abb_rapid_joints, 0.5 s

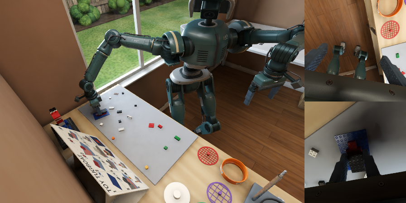R joints 67 121 -116 77 123 -52 18, 40 -693 38, 4 8 -100, -98 -21 -6, 31. L joints 109 14 -93 80 -72 95 -114, 475 21 310, 0 0 -100, 0 -100 0, 110. Torso joints 370. Base. Camera 851 -540 797, -71 18 -68, 28 96 -4
T_ROB_R: MoveAbsJ [67.2,120.7,-116.2,77.5,122.9,-52.4,17.9], vmax, fine, tool0;
T_ROB_R: g_MoveTo 30.7;
T_ROB_L: MoveAbsJ [109.3,14.4,-92.7,80.4,-71.9,95.2,-113.5], vmax, fine, tool0;
T_ROB_L: g_MoveTo 110.0;
Set_torso [369.8];
Set_base [0.0,0.0,0.0];

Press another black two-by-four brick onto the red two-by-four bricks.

T_ROB_R: MoveAbsJ [62.0,120.7,-114.0,82.7,117.1,-46.7,25.5], vmax, fine, tool0;
T_ROB_R: g_MoveTo 45.7;
T_ROB_L: MoveAbsJ [109.3,14.3,-92.7,80.3,-71.9,95.2,-113.6], vmax, fine, tool0;
Set_base [0.0,-0.1,0.0];
